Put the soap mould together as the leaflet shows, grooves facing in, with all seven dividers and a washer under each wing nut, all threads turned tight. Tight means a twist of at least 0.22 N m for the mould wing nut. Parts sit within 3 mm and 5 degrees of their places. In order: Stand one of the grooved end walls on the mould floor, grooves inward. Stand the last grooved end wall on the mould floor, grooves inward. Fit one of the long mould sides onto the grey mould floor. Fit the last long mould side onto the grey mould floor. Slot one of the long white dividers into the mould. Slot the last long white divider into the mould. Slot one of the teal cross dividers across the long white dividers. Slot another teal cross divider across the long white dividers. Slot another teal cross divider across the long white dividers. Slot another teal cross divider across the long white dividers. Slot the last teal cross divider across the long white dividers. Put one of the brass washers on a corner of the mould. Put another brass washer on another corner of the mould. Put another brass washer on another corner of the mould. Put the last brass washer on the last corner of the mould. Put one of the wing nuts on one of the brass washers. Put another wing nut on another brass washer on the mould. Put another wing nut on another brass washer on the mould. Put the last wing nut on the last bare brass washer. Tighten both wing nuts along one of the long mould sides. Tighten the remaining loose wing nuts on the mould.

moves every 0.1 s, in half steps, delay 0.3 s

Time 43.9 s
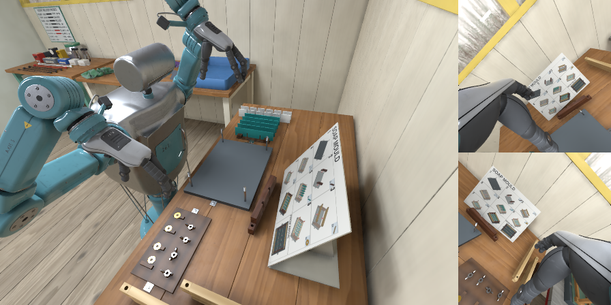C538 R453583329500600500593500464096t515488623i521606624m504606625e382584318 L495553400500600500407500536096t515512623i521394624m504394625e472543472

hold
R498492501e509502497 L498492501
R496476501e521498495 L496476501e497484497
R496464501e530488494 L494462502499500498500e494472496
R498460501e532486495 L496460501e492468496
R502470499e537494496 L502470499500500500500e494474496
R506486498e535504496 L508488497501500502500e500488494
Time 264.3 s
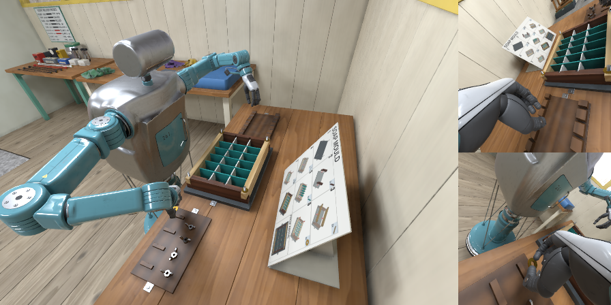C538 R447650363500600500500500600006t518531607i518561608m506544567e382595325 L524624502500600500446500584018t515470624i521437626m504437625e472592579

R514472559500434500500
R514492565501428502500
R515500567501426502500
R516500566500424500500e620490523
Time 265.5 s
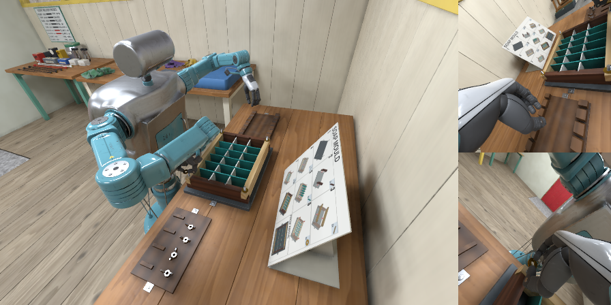C538 R454640397500600500403500526006t518531607i518561608m507544565e438589338 L525624502500600500446500584018t515470624i521437626m504437625e472593579

R500500500
hold
hold
hold
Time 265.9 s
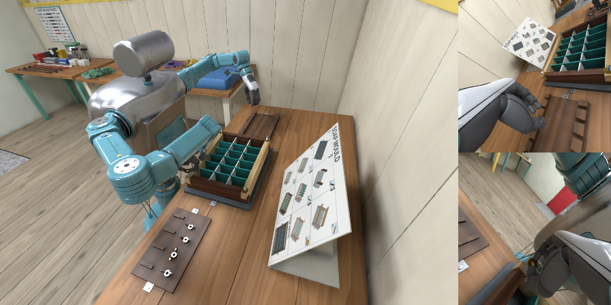C538 R454641398500600500402500521006t518531607i518561608m507544565e440590339 L524624502500600500446500584018t515470624i521437626m504437625e472593579

R500504500
R501510502
R501512502
R503508501
R502508499
R500508500
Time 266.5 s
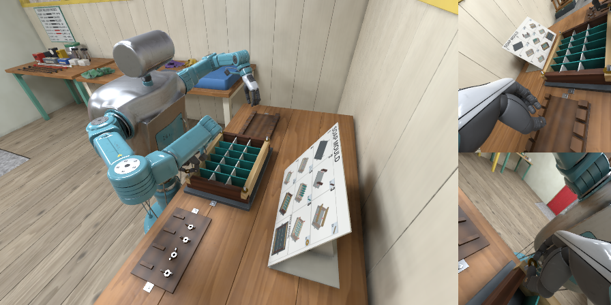C538 R454642398500600500402500522006t518531607i518561608m507544565e440591339 L524624502500600500446500584018t515470624i521437626m504437625e472593579

hold
hold
hold
hold
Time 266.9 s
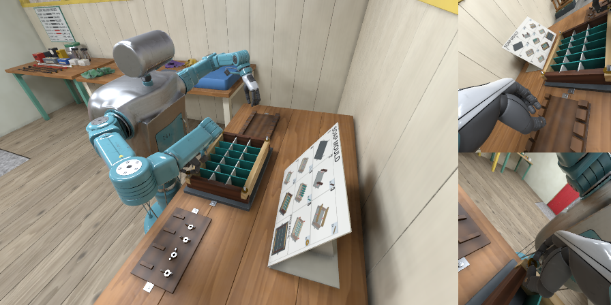C538 R455644398500600500402500522006t518531607i518561608m507544565e440592339 L524624502500600500446500584018t515470624i521437626m504437625e472593579

hold
R500508500
R500514500
R500518500
R500516500
R500510500
hold
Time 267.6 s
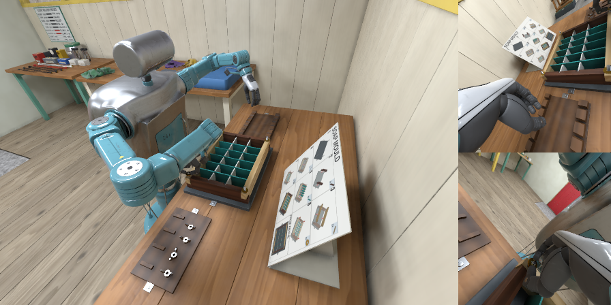C538 R455646398500600500402500522006t518531607i518561608m507544565e440593339 L524624502500600500446500584018t515470624i521437626m504437625e472593579

hold
Rt500501499i500497498m500501499
R500498500i500499500m500501500
Rt500499500i500501500m500499500
Rt500498500m500499501
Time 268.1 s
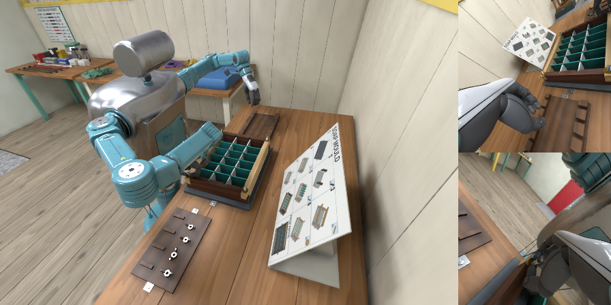C538 R455648398500600500402500522006t518531607i518561608m507544565e440594339 L524624502500600500446500584018t515470624i521437626m504437625e472593579

Rt500497501i500502500
Rt500497500i500503500
Rt499495500i499507500m500500502
Rt499494500i499508499m500500505
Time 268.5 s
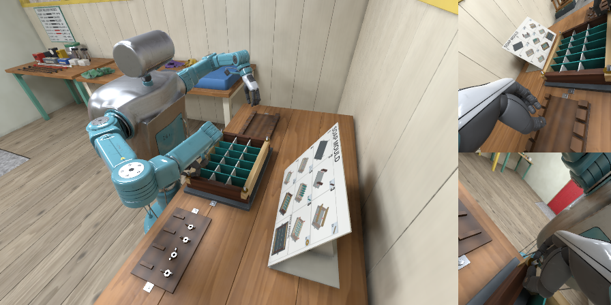C538 R455647398500600500402500522008t518530606i518562608m507543565e440594339 L524624502500600500446500584018t515470624i521437626m504437625e472593579

Rm500500506
Rt500498500m500500506
R500494500t500502500i500499500m500501504
R500480500t500504499i500496499m500500501
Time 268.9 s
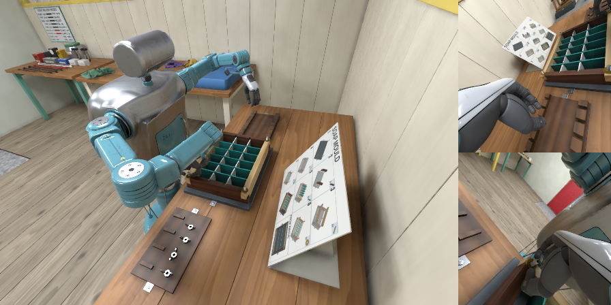C538 R455647398500600500402500522017t517524607i517569608m507543569e440594339 L524624502500600500446500584018t515470624i521437626m504437625e472593579

R500460494498502501500t500502499i500498500m500500501
R499440479498512501500t500502499e474464482
R496434456500528500500t500498500e447462467
R494452427500548500500t500499500i500499500e413476450
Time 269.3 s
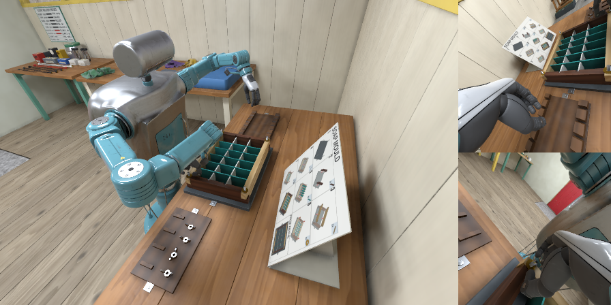C538 R455645398500600500402500522016t517525606i517569607m507543573e440592339 L524624502500600500446500584018t515470624i521437626m504437625e472593579

R493478402500564500500t500501500i500497499m500500498
R491494392500570500500t500503499i500496499m500500497
R491498390500572500500t500500501i500501500m500500501
R493500391500572500500t500499501
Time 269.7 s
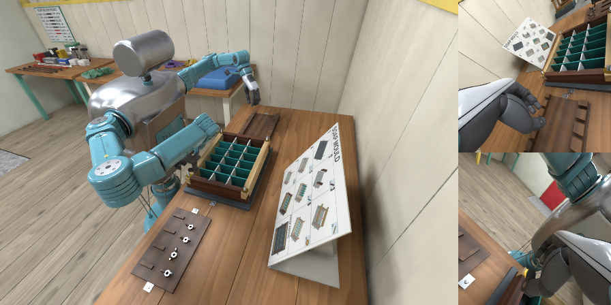C538 R454634387500600500411500545016t517525606i517568607m506543574e424587330 L524624502500600500446500584018t515470624i521437626m504437625e472592579

R493500391498570501500
R491500392498570501500i500501501
R491500392498570501500
R493502390500572500500
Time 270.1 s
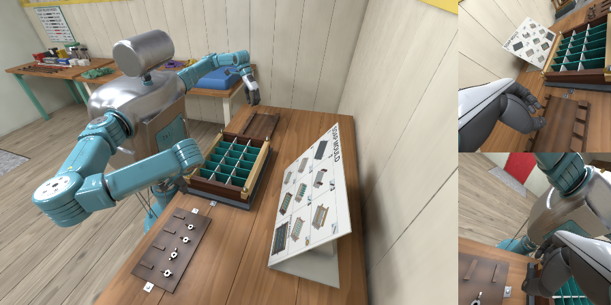C538 R452633364500600501445500584015t517526607i517568607m506543574e400590324 L524624502500600500446500584018t515470624i521437626m504437625e472592579

R493502390500572500500
R493500391498572501500
R492504394498570501500
R494514398498566501500
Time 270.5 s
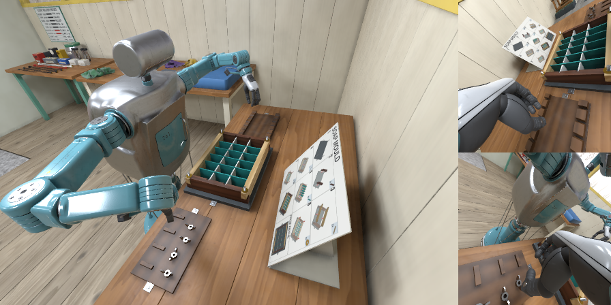C538 R451633341500600501493499600016t517525607i517569608m506543574e386592324 L524624502500600500446500584018t515470624i521437626m504437625e472592579

R494530410500558500500
R496552439498540501500
R497570469497520499500
R500576489497506499500
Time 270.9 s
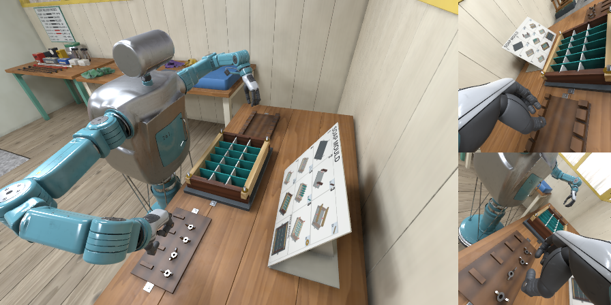C538 R449636318500600501546499589016t517525607i517569608m506543574e379593325 L524624502500600500446500584018t515470624i521437626m504437625e472592579

R499572498
R501560502
R501544502
hold
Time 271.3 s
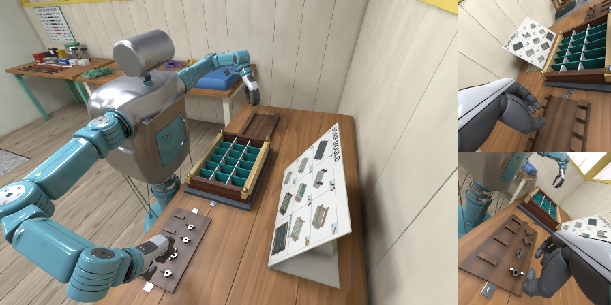C538 R448649313500600500553500585016t517525607i517569608m506543574e378595325 L524624502500600500446500584018t515470624i521437626m504437625e472592579

R500506500
hold
hold
hold
